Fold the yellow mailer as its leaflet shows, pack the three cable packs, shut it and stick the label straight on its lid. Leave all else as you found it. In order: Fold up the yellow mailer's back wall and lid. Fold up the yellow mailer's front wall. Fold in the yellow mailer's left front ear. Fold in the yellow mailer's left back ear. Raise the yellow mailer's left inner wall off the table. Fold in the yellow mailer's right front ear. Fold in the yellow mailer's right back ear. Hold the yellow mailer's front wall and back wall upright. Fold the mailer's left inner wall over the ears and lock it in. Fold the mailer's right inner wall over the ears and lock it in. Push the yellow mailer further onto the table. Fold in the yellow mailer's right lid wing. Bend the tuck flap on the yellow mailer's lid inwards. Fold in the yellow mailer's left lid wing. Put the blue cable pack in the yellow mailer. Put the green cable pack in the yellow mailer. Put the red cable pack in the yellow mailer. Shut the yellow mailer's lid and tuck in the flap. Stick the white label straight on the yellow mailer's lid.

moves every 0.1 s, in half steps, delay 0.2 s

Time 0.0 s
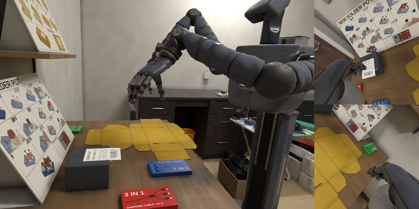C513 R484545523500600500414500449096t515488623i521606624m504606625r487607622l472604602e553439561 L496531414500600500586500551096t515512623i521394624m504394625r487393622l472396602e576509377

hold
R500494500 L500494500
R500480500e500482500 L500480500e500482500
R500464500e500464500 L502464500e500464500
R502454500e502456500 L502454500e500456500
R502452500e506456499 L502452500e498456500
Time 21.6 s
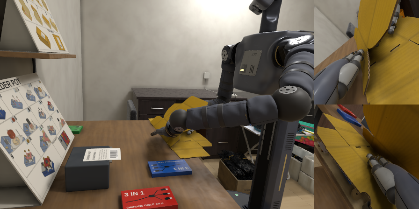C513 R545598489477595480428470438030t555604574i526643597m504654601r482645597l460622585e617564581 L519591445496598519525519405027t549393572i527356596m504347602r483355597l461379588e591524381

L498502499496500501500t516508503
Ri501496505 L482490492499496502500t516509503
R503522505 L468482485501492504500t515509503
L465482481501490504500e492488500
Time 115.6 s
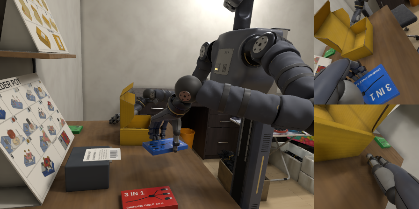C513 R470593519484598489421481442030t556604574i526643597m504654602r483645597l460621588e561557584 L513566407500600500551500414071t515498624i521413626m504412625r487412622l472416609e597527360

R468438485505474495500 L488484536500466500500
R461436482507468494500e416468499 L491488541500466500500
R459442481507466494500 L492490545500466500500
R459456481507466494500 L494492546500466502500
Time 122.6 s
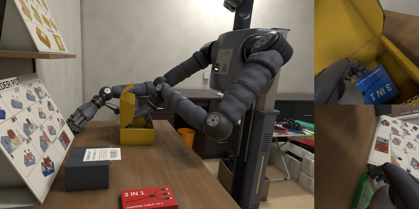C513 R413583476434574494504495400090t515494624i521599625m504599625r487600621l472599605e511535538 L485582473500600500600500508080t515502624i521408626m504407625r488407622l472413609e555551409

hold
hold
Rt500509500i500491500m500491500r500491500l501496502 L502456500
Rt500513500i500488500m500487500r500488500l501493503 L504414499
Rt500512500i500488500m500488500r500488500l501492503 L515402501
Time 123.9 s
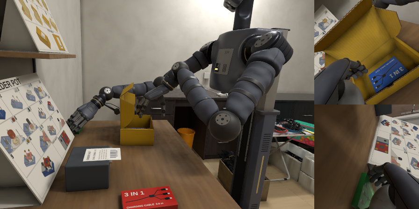C513 R413584477433574494504495400069t515505624i521591625m504589625r488586621l473587610e511535538 L500558462500600500600500505081t515501624i521406626m504405625r488405622l472404607e558547396

R517498529500502500500 L518500410500536498500
R525498537 L514498411500536500500
R532498540500502500500 L512500411500534500500
R539498542500504500500 L510502411500534500500
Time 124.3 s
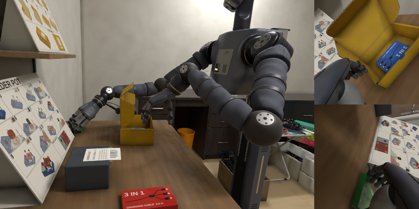C513 R414583480433574494504495400068t515505624i522590625m504587625r488583621l473585610e513538542 L507559440500600500597500477081t515501624i521406626m504405625r488405622l472404607e575538373

R545498545500506500500 L508502412500536500500
R550498548 L504500413500536500500
R550500548500504500500 L503500413502534500500
R552500546500506500500 L498502412502534500500
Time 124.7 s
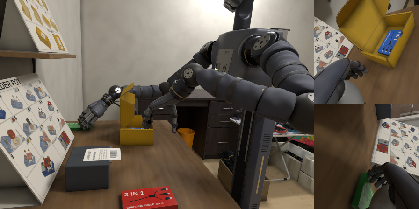C513 R423583489433574496501495400068t514505624i522590625m504587625r488583621l473585610e520545556 L509559420500600500588500452081t515501624i521406626m504405625r488405622l472404607e592523359

R553500543500506498500 L494504411500536500500
R555500541500504498500 L488506411500536500500
R554502539500504500500t502509500i499492500 L483508409500536500500
R556504538500506500500 L481508410498538500500
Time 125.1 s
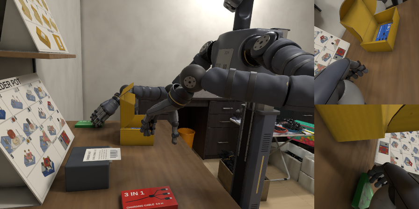C513 R435582499433574498497495400068t514505624i522590625m504587625r488583621l473585610e530549569 L509559401500600500572500431081t515501624i521406626m504405625r488405622l472404607e599513354

R554502537500506500500 L482512412498538500500
R532500523 L486520411498536500500
L488530412498534500500
L492544414498534499500
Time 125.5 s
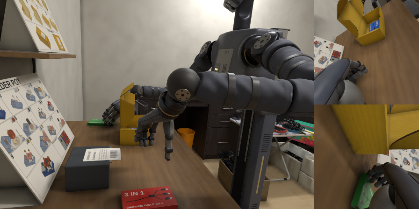C513 R445583507433574501493495400068t516505624i522590625m504587625r488583621l473585610e541551580 L505561383500600500553501415081t515501624i521406626m504405625r488405622l472404607e593516356

R500502498t500510500 L496550421498532499500
L499534453500520500500
hold
L502500500
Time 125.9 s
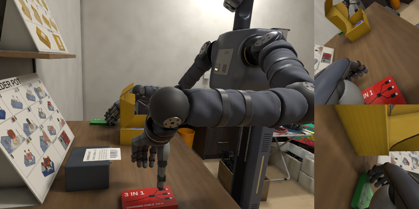C513 R448583509433574501493495400068t516505624i522590625m504587625r488583621l473585610e542551581 L503570362500600501527501404081t515501624i521406626m504405625r488405622l472404607e581519360

hold
hold
hold
R499500502
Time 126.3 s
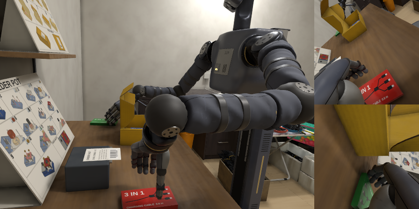C513 R448583509433574501493495400068t515505624i522590625m504587625r488583621l473585610e542551581 L504571360500600501524501403081t515501624i521406626m504405625r488405622l472404607e579520360

hold
hold
hold
Rt500505500i499496500m500499500
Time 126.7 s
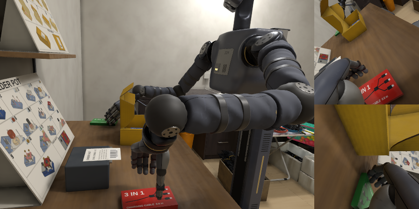C513 R448583509433574501493495400068t515505624i522590625m504587625r488583621l473585610e542551581 L503571360500600501524501403081t515501624i521406626m504405625r488405622l472404607e579520360

Rt501500500i500500501m500499500
Rt500498500i500502500m500502500r500502500l500502500
Rt500497500i500503500m500503500r500503500
Rt500496500i500503500m500505500r500505500l500504500
Rt500493500i500507500m500508500r500512500l500509497
Rt500493500m500508500r500513500l500511496
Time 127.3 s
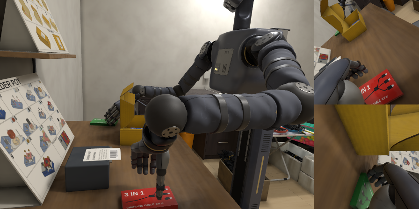C513 R448583509433574501493495400072t516503624i522592625m504588625r488584621l473586610e542551581 L503571360500600501524501403081t515501624i521406626m504405625r488405622l472404607e579520360

Ri500503500m500506500r500510500
hold
Ri499499500
hold
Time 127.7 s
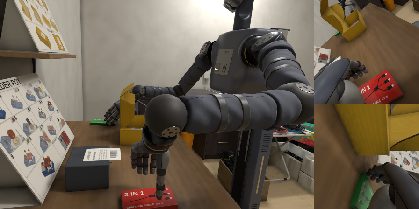C513 R448583509433574501493495400088t516495624i522599625m504598625r488598622l472598606e542551581 L503571360500600501524501403081t515501624i521406626m504405625r488405622l472404607e579520360

Rl500501500
R496498499500500492500
R490494500501498479500
R484490500501496471500
R482490500501496469500t499500500
R484492500499498467500
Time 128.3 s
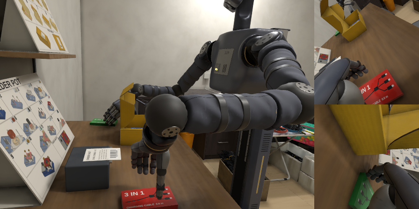C513 R447583509439579501493496400088t516495624i521598625m504598625r488599622l473597606e539550580 L504571360500600501524501403081t515501624i521406626m504405625r488405622l472404607e579520360

R484494500501498467500
R484496500501496469500
R484500500501496469500
R484506500501496467500
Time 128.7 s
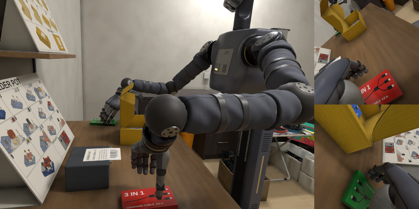C513 R444581509460592500495498400088t515495624i521598625m504598625r488599622l473597606e527544575 L503571360500600500524501403081t515501624i521406626m504405625r488405622l472404607e579520360

R481506498501498469500
R481508498501498469500
R482508500501496469500
R488506501500496475500
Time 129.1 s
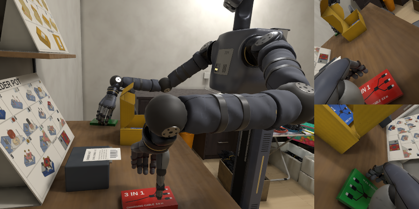C513 R441582509480598500497499400088t515495624i521598625m504598625r488599622l473597606e517538566 L503571360500600500524501403081t515501624i521406626m504405625r488405622l472404607e579520360

hold
R500500500
hold
hold
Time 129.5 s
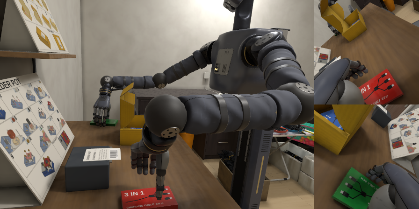C513 R439584509501600500500500400088t515495624i521598625m504598625r488599622l473597606e509531557 L503571360500600501524501403081t515501624i521406626m504405625r488405622l472404607e579520360

Rt500507500i500494500m500495500r500495500l500495502
hold
R500500502i500495500m500495500r500495500l500495502
Rt500506500i500495500m500495500r500495500l499494501
